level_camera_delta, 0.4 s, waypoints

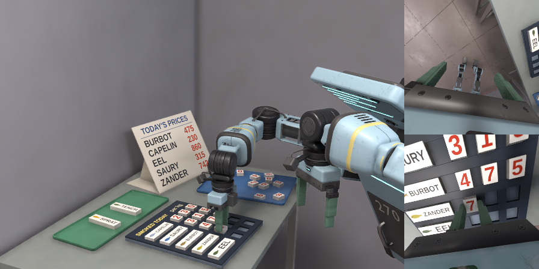R 64 702 1383, 0 100 0, 48 0 88, 27. L 263 492 1043, 0 100 0, -34 0 94, 110. Base. Camera 741, 0 28 96, 100 0 0

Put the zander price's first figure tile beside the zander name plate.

R500506500500500500494 L500500500 B500500500
